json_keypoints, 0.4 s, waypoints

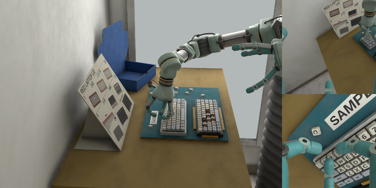R 578 -327 57, 17 -3 -99, -95 26 -17, 26, tips 0 -21 132, 18 10 132, -18 10 133. L 484 41 402, 68 -63 -37, -67 -74 5, 142, tips 0 82 147, 71 -41 147, -71 -41 147. Camera 1205 839 802, -38 -82 -43, -90 43 -2
{"right": {"points": [557.6, -323.1, 175.4, 599.4, -332.5, 61.0, 555.6, -320.8, 53.3], "thumb": [0.0, -21.4, 132.2], "index": [18.2, 10.3, 132.4], "middle": [-17.9, 10.2, 132.6]}, "left": {"points": [402.1, 116.9, 446.2, 429.6, -19.5, 406.1, 537.7, 101.1, 398.0], "thumb": [0.0, 82.0, 146.6], "index": [71.1, -41.0, 146.5], "middle": [-71.1, -41.0, 146.5]}}

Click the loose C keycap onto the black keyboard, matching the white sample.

{"right": {"points": [617.0, -335.2, 149.1, 637.6, -346.6, 29.3, 598.2, -322.9, 29.0], "thumb": [0.0, -21.3, 132.2], "index": [17.7, 10.1, 132.2], "middle": [-17.6, 10.5, 132.2]}, "left": {"points": [401.5, 117.0, 446.2, 428.9, -19.4, 406.1, 537.1, 101.1, 397.9]}}
